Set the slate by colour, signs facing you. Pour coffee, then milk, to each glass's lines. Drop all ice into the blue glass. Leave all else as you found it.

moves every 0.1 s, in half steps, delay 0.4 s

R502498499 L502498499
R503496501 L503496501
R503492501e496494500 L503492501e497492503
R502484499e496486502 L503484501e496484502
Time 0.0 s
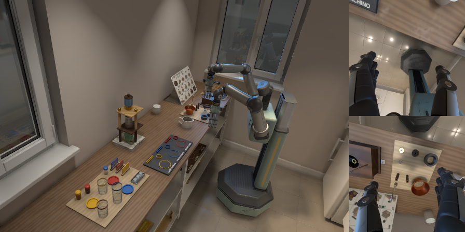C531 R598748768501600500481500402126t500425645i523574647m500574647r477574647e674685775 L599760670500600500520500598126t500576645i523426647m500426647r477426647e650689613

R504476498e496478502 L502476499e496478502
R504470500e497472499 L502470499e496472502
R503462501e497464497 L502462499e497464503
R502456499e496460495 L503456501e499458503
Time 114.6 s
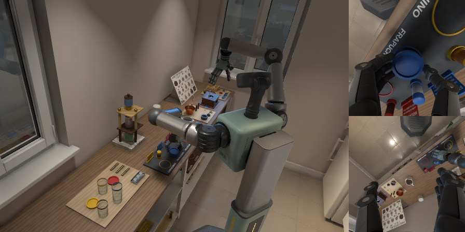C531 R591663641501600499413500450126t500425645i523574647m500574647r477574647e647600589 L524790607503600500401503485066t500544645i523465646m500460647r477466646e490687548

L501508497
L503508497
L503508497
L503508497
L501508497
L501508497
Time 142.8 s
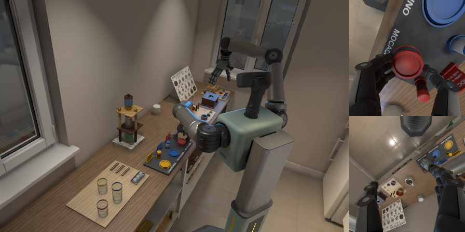C531 R591663641501600499413500450126t500425645i523574647m500574647r477574647e647600589 L540789637503600500400503502067t500544645i523465647m500460647r477467646e524687570

L502510495
L502508495498500501500
L502508495
L503508497
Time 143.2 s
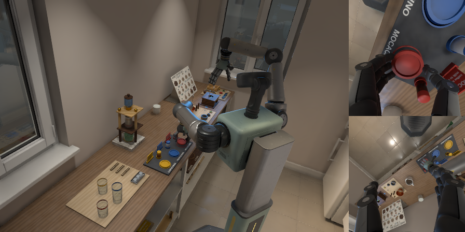C531 R591663641501600499413500450126t500425645i523574647m500574647r477574647e647600589 L540790637503600499400503502067t500544645i523465647m500460647r477467646e526688571

L500510496
L500508496
hold
L500498496
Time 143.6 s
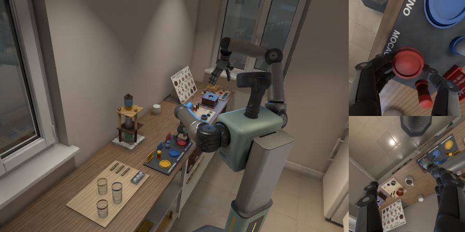C531 R592663641501600499413500450126t500425645i523574647m500574647r477574647e647600589 L540793637503600498400503502067t500544645i523465647m500460647r477467646e528690571

hold
hold
hold
hold
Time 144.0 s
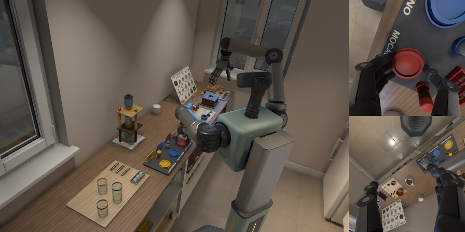C531 R592663641501600499413500450126t500425645i523574647m500574647r477574647e647600589 L541794637503600498400503502067t500544645i523465646m500460647r477467646e528690571

hold
Lt500494500i500502500m500506500r500501501
Lt500499500i500501500m500501500r500501500
Lt500501500i500499500m500499500r500499500
hold
Lt500501500i500499500m500499500r500498500
Lt500501500i500498500m500499500r500498500
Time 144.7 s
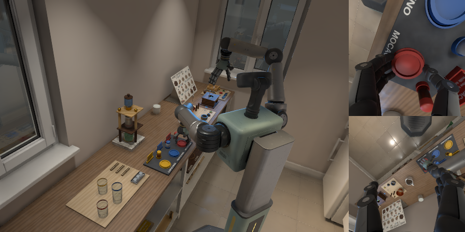C531 R592663641501600499413500450126t500425645i523574647m500574647r477574647e647600589 L541794637503600498400503502067t500544645i523464647m500459647r477467646e528690571

Lt500504500i500496500m500496500r500495500
Lt500507500i500490500m500493500r500487500
Lt500508500i500488500m500492500r500484501
Lt500505500m500495500r500488501
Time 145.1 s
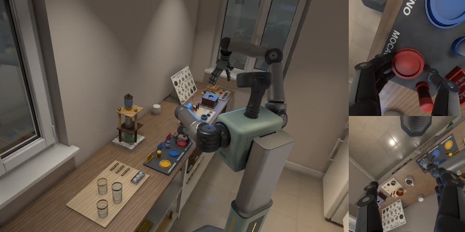C531 R591663641501600499413500450126t500425645i523574647m500574647r477574647e647600589 L540794637503600498400503502070t500546645i523463647m500458647r477467646e528690571

Lt500501500
hold
L498494496
L498488496
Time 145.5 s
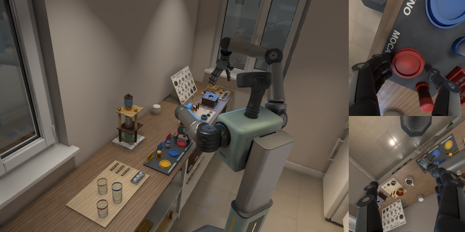C531 R592663641501600499413500450126t500425645i523574647m500574647r477574647e647600589 L541794637503600498400503502082t500551645i523455647m500452647r477456646e528690571

L496478491
L490462480500496500500
L479444465500492500500t500495500i500502500m500502500r500502500
L466432449502490499500t500496500i500501500m500500499r500500499
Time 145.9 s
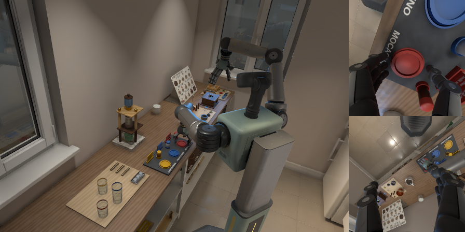C531 R592663641501600499413500450126t500425645i523574647m500574647r477574647e647600589 L540793637503600498400503502085t500552645i523450647m500450647r477450647e528690571

L457434431504488498500t500492500i500503500m500502500r500502500
L447444418504484500500t500499500i500502500e396450436
L441460408503482501500i500501500m500502500r500502500e409452429
L437472398502480499500t500495500i500504500m500505500r500505500
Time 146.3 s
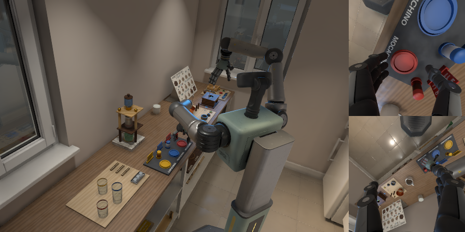C531 R592663641501600499413500450126t500425645i523574647m500574647r477574647e647600589 L537784632502600499400502498082t500550645i523451647m500451647r477451647e519685568

L436482396502478499500t500501500i500501500m500502500r500502500
L433484393503478501500t500497500i500503500m500502500r500502500
L430482392504478500500t500502500i500499500m500499500r500499500
L432484392504478500500e439488387
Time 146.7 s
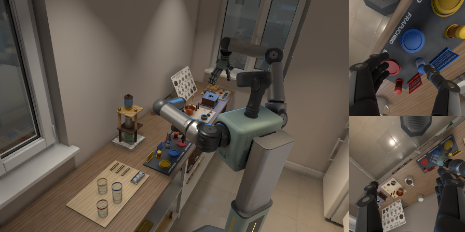C531 R591663641501600499413500450126t500425645i523574647m500574647r477574647e648599590 L525773615502600503401502486078t500548645i523453647m500452647r477452647e496674554

L433484393503478503500i500499500
L434484397503478503500
L434484395503478503500
L431484394503478503500
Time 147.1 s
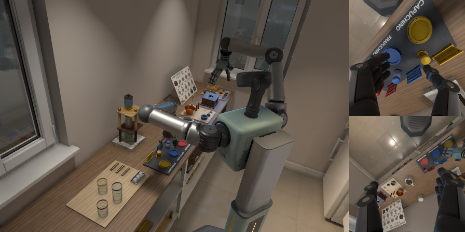C531 R591663641501600499413500450126t500425645i523574647m500574647r477574647e648599590 L510770592501600507405503470075t500546645i523455647m500454647r477454647e478672531

L431484394503478503500
L434484395503478503500
L434482395502478504500
L435482399502478504500
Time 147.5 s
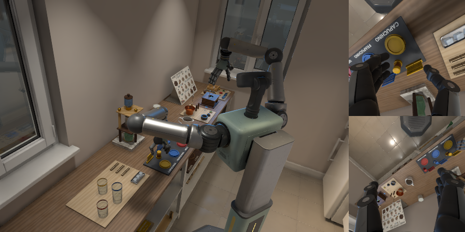C531 R591663641501600499413500450126t500425645i523574647m500574647r477574647e647600590 L493766567497599510412502453076t500547645i523454647m500454647r477454647e468671496

L435484399502478504500
L435486399503478503500
L434484397504478505500
L434484395502478506500e555526402
